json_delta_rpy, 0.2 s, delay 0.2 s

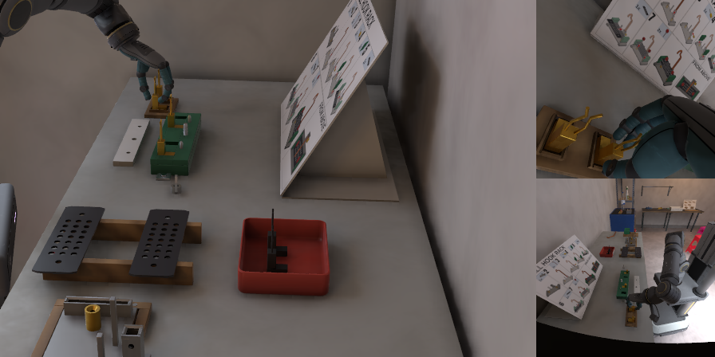R 457 254 41, 4 -4 -100, 78 -63 6, 22, tips 12 22 105, 20 56 105, 5 57 105. Base. Camera 320 -1296 602, 21 88 -43, 97 -22 3

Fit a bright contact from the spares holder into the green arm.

{"arm": {"grip": 0.23, "thumb": {"thumb_x": -0.1, "thumb_y": 4.2, "thumb_z": 0.0}, "index": {"index_x": 0.0, "index_y": -1.9, "index_z": 0.0}, "middle": {"middle_x": 0.0, "middle_y": -2.1, "middle_z": 0.0}}}
